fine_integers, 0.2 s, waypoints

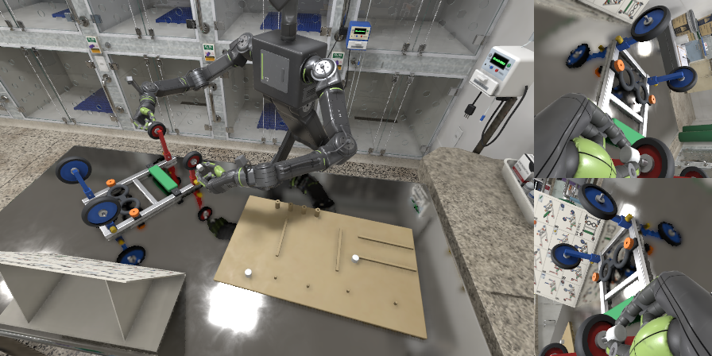R 605 -177 141, 1 100 1, 87 -1 -49, 5, tips 16 32 124, 16 61 125, 6 45 63, -10 43 56, -22 42 50. L 610 170 138, -1 -100 0, -87 1 50, 5, tips 15 -33 124, 15 -61 125, 6 -45 62, -10 -43 56, -22 -41 51. Base. Camera 929 784 725, -52 -51 -69, -71 71 1
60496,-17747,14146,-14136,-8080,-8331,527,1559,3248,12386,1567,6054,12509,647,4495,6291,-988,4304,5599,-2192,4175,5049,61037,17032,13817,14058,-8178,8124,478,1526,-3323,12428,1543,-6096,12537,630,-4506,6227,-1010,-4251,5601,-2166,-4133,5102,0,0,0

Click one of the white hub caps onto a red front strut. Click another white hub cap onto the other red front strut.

60470,-17273,14136,-14102,-7994,-8435,0,1578,4228,12088,1733,4969,12173,641,4449,6293,-1004,4284,5589,-2157,4177,5040,60991,16566,13804,13952,-8166,8055,0,1729,-4417,12114,1720,-5070,12225,625,-4510,6222,-1023,-4276,5567,-2125,-4132,5104,4,18,-3
